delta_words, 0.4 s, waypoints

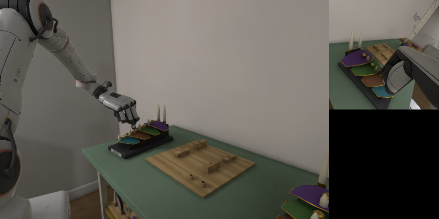R -152 270 855, 27 96 10, 88 -21 -42, 0, tips 30 63 114, 25 67 176, 9 62 106, -15 57 94, -31 55 85. Camera 379, 0 22 98, 100 1 0

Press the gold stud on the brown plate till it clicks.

R left 1 down 19 near 2 tipaway 0t500500500i500501501m500500500r500499500l500500500
